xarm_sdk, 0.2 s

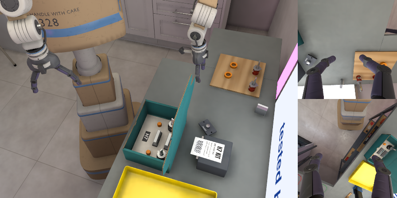R 343 -51 338, 0 0 -100, 0 100 0, 126, tips 0 -74 146, 0 74 147. L 215 508 116, 7 13 -99, -87 50 0, 61, tips 0 39 146, 0 -39 146. Base. Camera 950 209 985, -60 4 -80, 17 98 -7
right.set_servo_cartesian([342.8, -51.1, 338.0, -179.9, -0.1, -180.0])
right.set_gripper_position(850)
right.move_thumb(0.0, -74.4, 146.1)
right.move_index(0.0, 73.6, 146.7)
left.set_servo_cartesian([215.3, 508.2, 116.4, 179.8, 8.3, -120.1])
left.set_gripper_position(414)
left.move_thumb(0.0, 39.4, 145.8)
left.move_index(0.0, -38.6, 146.4)
base.move(0.0, 0.0, 0.0)

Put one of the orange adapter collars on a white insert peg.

right.set_servo_cartesian([342.8, -50.9, 338.0, -179.9, 0.0, -180.0])
left.set_servo_cartesian([194.6, 561.0, 105.7, 180.1, 9.2, -120.0])
left.move_thumb(0.0, 40.1, 145.9)
left.move_index(0.0, -38.5, 146.5)
base.move(-0.1, 0.0, 0.0)
